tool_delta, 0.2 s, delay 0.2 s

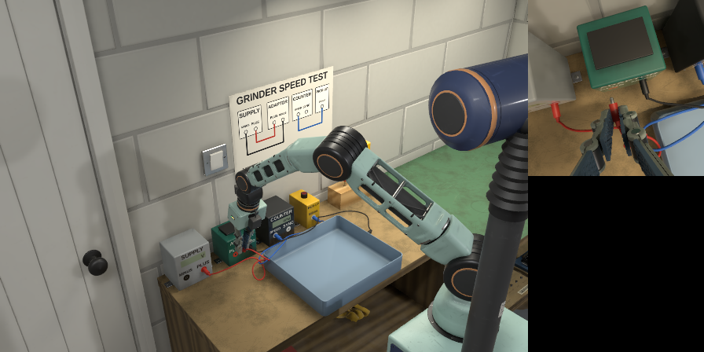R -109 940 1250, -16 96 23, 81 0 59, 12. Base. Camera 1045, -2 49 87, 100 5 0

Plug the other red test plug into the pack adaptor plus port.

R505503532500505500488 B500500500
